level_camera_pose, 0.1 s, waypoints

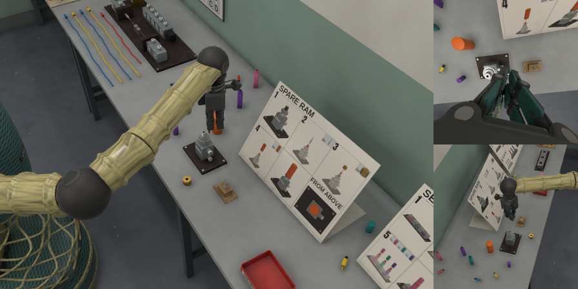R -7 927 940, 2 100 1, 13 0 -99, 7. Base. Camera 1130, 0 74 68, 100 0 0
R498732485502600501513500401007 B500500500

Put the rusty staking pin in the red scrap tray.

R506729468500600500515500401000
